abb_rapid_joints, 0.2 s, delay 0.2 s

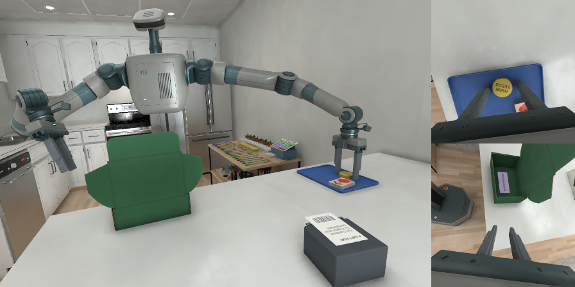R joints 36 51 -33 119 73 -88 -44, 550 -251 1109, 19 38 -91, 98 0 20, 35. L joints 45 76 -72 50 100 -63 -105, 420 829 948, 0 0 -100, 97 26 0, 78. Torso joints 929. Base. Camera 1303 222 1325, -97 5 -22, 6 100 -6
T_ROB_R: MoveAbsJ [36.0,50.7,-33.0,118.8,72.9,-88.3,-44.4], vmax, fine, tool0;
T_ROB_R: g_MoveTo 34.6;
T_ROB_L: MoveAbsJ [44.7,75.9,-72.4,49.8,100.0,-63.1,-105.2], vmax, fine, tool0;
T_ROB_L: g_MoveTo 77.9;
Set_torso [928.7];
Set_base [0.0,0.0,0.0];

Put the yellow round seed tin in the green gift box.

T_ROB_L: MoveAbsJ [44.8,75.9,-72.3,49.8,100.0,-63.3,-105.2], vmax, fine, tool0;
T_ROB_L: g_MoveTo 37.9;
Set_base [0.2,0.1,0.0];
